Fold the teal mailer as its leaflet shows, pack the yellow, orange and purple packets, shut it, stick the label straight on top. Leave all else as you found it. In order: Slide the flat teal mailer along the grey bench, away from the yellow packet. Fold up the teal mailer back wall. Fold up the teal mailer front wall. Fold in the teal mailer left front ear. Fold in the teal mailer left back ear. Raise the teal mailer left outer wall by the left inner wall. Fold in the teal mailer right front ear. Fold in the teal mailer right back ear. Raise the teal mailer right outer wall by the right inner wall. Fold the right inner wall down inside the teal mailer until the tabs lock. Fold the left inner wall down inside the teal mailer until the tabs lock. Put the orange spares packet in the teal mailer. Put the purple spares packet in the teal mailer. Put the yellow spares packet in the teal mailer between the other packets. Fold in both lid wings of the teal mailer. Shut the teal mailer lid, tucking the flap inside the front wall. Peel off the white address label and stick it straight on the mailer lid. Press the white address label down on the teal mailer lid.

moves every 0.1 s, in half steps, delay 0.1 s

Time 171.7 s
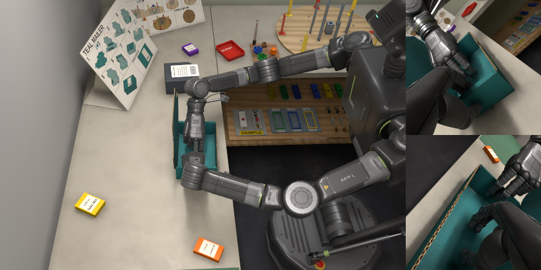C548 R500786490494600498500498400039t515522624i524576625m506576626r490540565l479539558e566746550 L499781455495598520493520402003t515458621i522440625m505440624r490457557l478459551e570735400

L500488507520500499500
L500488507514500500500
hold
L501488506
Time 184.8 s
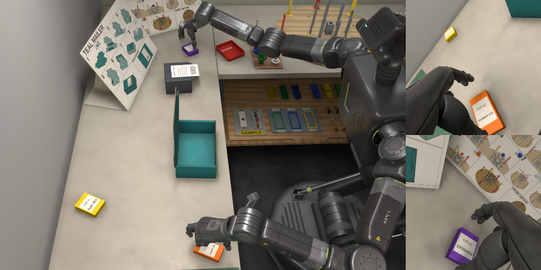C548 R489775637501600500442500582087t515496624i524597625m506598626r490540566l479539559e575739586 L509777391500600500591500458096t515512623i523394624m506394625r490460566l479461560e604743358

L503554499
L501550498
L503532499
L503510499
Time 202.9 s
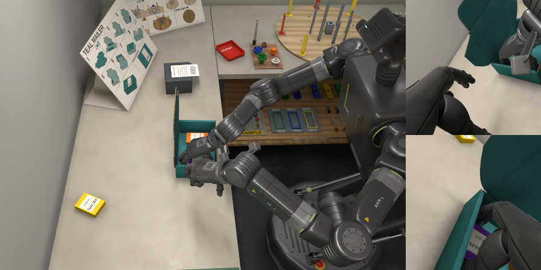C548 R499786466500600500400500505065t515505624i524585625m506586625r490543556l478542551e564756532 L505751424493600505581509442092t515507624i524399626m507400625r490460566l479461560e589723362

Rt500495500i500506500m500506500r500498504l500500502
Rt500497500l500499503
Rt500499500m500503500r500498507l501498506
Rr500500504
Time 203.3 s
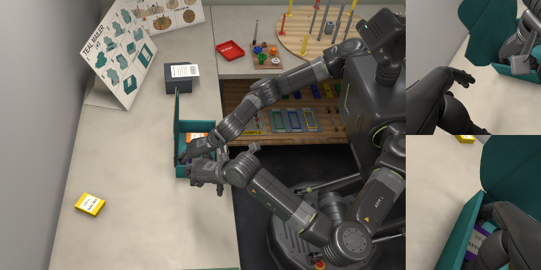C548 R499786466500600500400500505074t514502624i524591625m506591625r490541560l478540554e564756532 L505751424493600505581509442092t515507624i524399626m507400625r490460566l479461560e589723362

Rr500500504l500500503
Rl500500502
R502490501r500500502l500500502
R502476501
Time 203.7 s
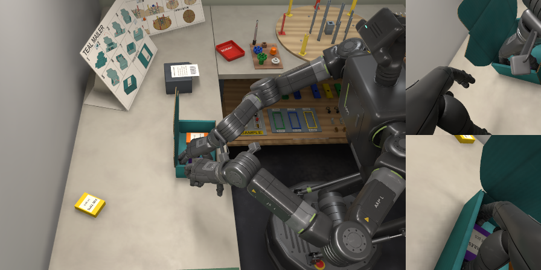C548 R499785466500600500400500505074t514502624i524591625m506591625r490541564l479540558e564755532 L505751424493600505581509442092t515507624i524399626m507400625r490460566l479461560e589723362

R502464501r500499501
R503460502r500499501l500499501e488478500
R503468502
R501482503
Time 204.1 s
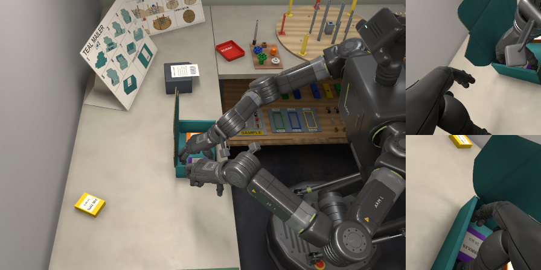C548 R499779466500600500400500505074t514502624i524591625m506591625r490540565l478539560e562752532 L505751424493600505581509442092t515507624i524399626m507400625r490460566l479461560e589723362

hold
hold
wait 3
R501498506
hold
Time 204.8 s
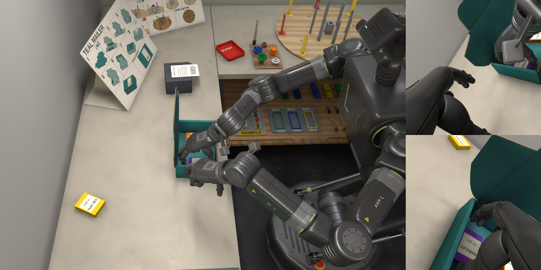C548 R499778466500600500400500505074t514502624i524591625m506591625r490540566l478539560e562752532 L505751424493600505581509442092t515507624i524399626m507400625r490460566l479461560e589723362

hold
hold
R504456512 L535498475500498500500
R506418528500498500500 L570500447500496500500e571494448
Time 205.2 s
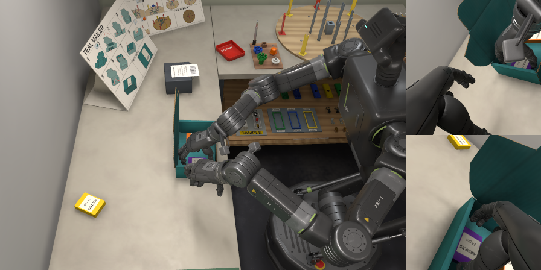C548 R499776467500600500400500505074t514502624i524591625m506591625r490540566l478539560e562751532 L507751423493600505581509442092t515507624i524399626m507400625r490460566l479461560e590723361

R508412558499488502500 L592500431500492500500e595490437
R513444587499478502500 L594500432500488500500e601488443
R511474612499472502500 L590500434500486500500
R510488618499468502500 L587500435498484499500
